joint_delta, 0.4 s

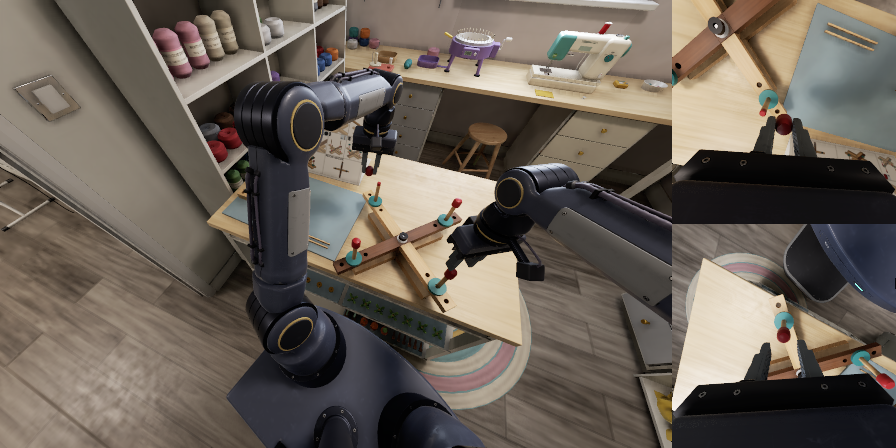R joints -30 21 9 99 -19 74 -1, 374 -38 227, 0 0 -100, -74 68 0, 36. L joints -12 27 -18 74 -12 79 22, 518 289 227, 0 1 -100, -42 91 1, 23. Torso joints 469. Base. Head 37 54. Camera 31 45 674, 47 36 -81, 61 -80 0

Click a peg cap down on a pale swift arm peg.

L477540510438508532529477 B500500500
